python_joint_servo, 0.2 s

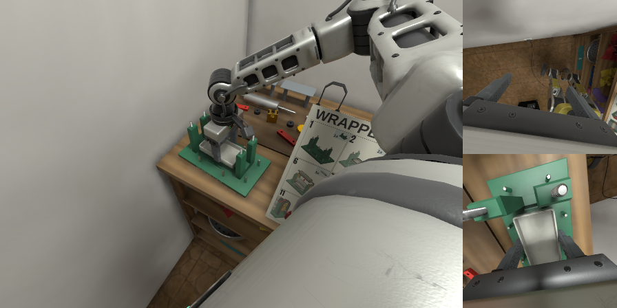R joints 93 57 -121 104 -96 62 34, 410 -288 880, -1 -1 -100, -25 97 0, 69. L joints 11 111 13 134 -59 92 -135, 263 307 1149, 0 0 -100, 0 -100 0, 110. Torso joints 473. Base. Head -40 51. Camera 98 -49 1340, 48 -40 -78, -64 -77 0
right.servo_j([1.630, 0.992, -2.118, 1.817, -1.667, 1.088, 0.590])
right.gripper.move(0.069)
left.servo_j([0.192, 1.932, 0.219, 2.346, -1.026, 1.604, -2.352])
left.gripper.move(0.110)
torso.move(0.473)
base.move(0.000, 0.000, 0.000)
head.move(-0.698, 0.889)

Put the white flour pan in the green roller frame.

right.servo_j([1.612, 0.984, -2.120, 1.805, -1.675, 1.073, 0.592])
right.gripper.move(0.065)
